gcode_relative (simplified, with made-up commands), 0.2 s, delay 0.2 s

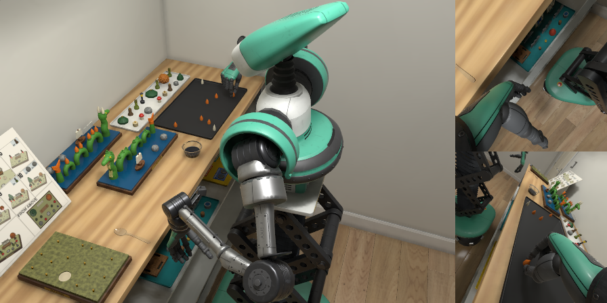R 378 -575 30, 1 5 -100, 28 96 5, 3, tips 15 33 125, 16 57 126, 6 44 68, -10 40 60, -21 40 55. L 181 268 -28, -61 10 -78, -74 26 61, 96, tips 15 12 123, 21 -106 124, 4 -106 125, -13 -107 122, -28 -104 102. Base. Camera -190 1032 1035, 27 -74 -62, -94 -35 1

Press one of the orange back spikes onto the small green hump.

T1 G91 G1 X0.0 Y0.0 Z0.0 A0.0 B0.0 C0.0 S0.0
